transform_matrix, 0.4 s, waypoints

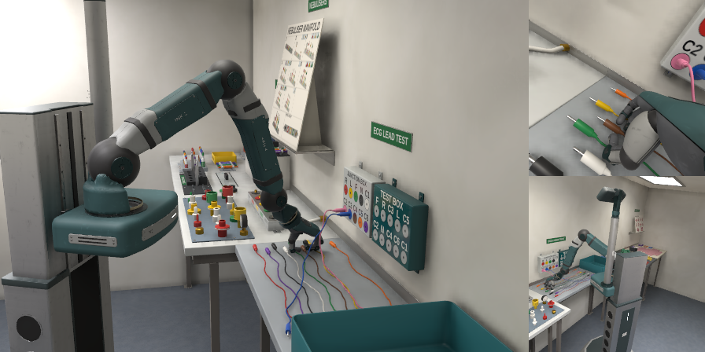R 434 428 -4, -12 25 -96, 90 44 0, 11, tips 17 29 106, 18 66 108, 6 43 74. Base. Camera 652 -1091 575, -21 95 -22, 98 22 0
matrix: -0.425 0.897 -0.118 0.434 0.863 0.441 0.246 0.428 0.273 0.003 -0.962 -0.004; gripper: 0.011; thumb: 0.017 0.029 0.106; index: 0.018 0.066 0.108; middle: 0.006 0.043 0.074
base: 0.000 0.000 0.000

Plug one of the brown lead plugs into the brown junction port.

matrix: -0.425 0.897 -0.118 0.434 0.863 0.441 0.246 0.428 0.273 0.002 -0.962 -0.005; gripper: 0.012; index: 0.018 0.065 0.108; middle: 0.006 0.044 0.073
